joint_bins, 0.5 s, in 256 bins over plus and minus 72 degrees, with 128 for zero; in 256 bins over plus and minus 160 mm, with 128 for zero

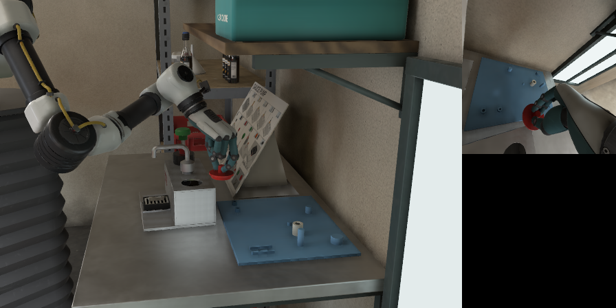R joints -6 40 115 3 -99 80, 361 -477 154, 1 -1 -100, 32 -95 1, 7, tips 14 36 124, 24 56 126, 6 59 125, -10 41 57, -22 41 52. Torso joints 427. Base. Camera -421 -1267 517, 69 67 -29, 70 -72 0

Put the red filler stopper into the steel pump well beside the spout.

125 102 140 102 120 116 0 128 128 128 128 128 128 128 128 128 127 129 128 128 128 128 128 128 128 128
